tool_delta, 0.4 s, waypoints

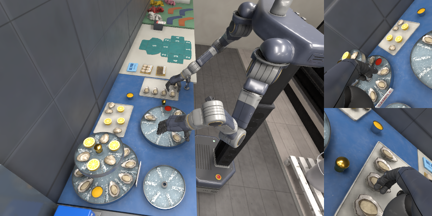R 140 848 982, 0 100 0, -99 0 15, 56, tips 15 11 124, 24 82 125, 6 83 126, -10 40 66, -21 39 59. L 92 606 422, 0 100 0, 90 0 -43, 96, tips 15 12 123, 21 -106 124, 4 -106 125, -13 -107 122, -28 -104 102. Base. Camera 910, 5 73 68, 100 -6 0

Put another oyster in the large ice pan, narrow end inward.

R500500531500500502498t500502500i500498500m500498500r500500500l500500500 L500500500 B500500500
